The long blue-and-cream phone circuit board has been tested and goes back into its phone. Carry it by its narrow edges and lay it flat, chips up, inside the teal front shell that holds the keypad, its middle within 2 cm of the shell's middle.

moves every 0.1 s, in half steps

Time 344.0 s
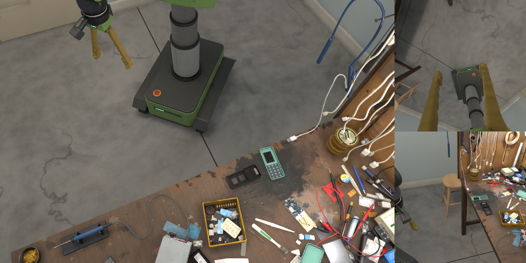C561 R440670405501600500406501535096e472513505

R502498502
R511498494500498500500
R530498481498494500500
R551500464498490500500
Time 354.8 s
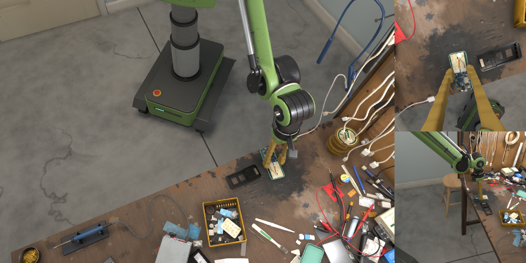C561 R567713340504599487404500473032e525561450

hold
hold
hold
R500498500500500500513
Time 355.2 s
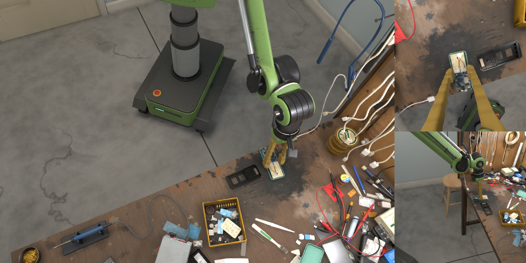C561 R567713340504599486404500473032e525561450

hold
hold
R502498502
hold
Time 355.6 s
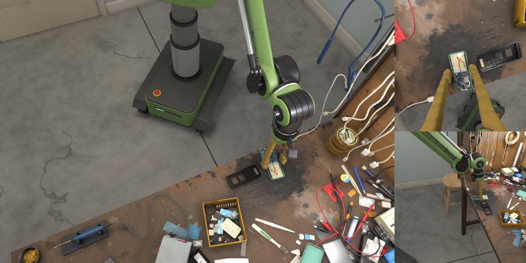C561 R567713340504599487404500473046e525561450

hold
R500490502500500500514
R500478502
R497460504
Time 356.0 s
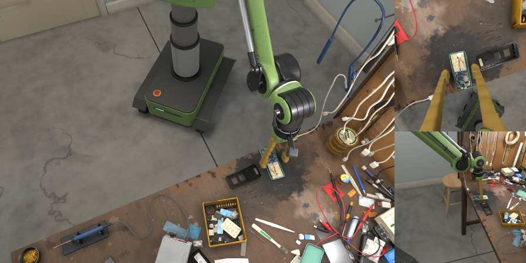C561 R566710340504599487404500473060e524560451

R493440505
R485424506
R478416509
R474424510
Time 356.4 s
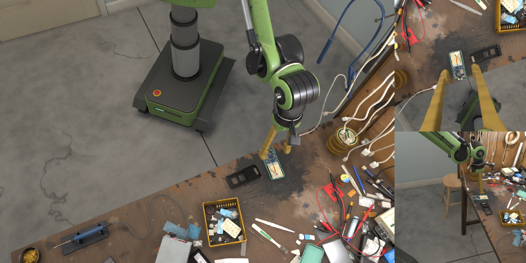C561 R563694341504599487404500473060e521550457

R474442510
R483466505
R493484503
hold
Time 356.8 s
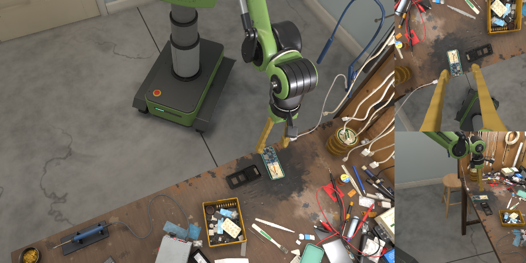C561 R560688342504599487404501473060e518545461

R500498502
hold
hold
hold
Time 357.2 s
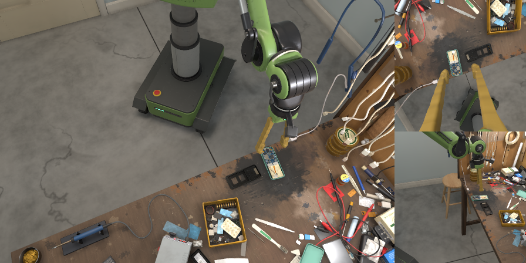C561 R559688342504599487404500473060e517545461

hold
hold
hold
hold
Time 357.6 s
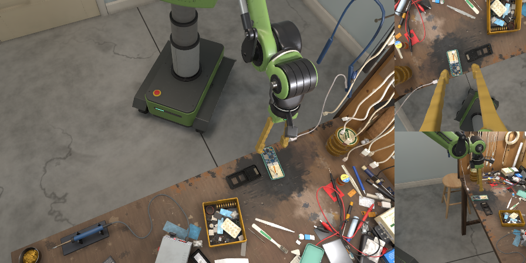C561 R559688342504599487404500473060e518545461

hold
hold
hold
hold
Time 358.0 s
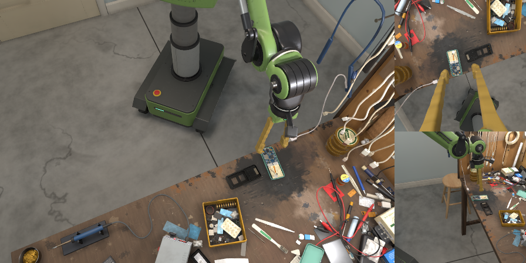C561 R559688342504599487404500473060e518545461

hold
hold
hold
hold
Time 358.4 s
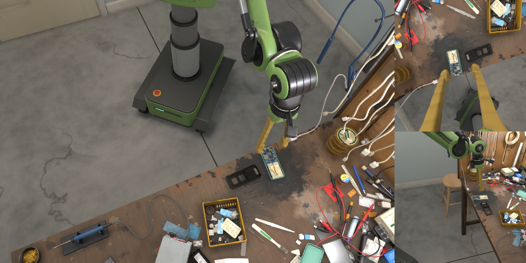C561 R559688342504599487404500473060e518545461

done
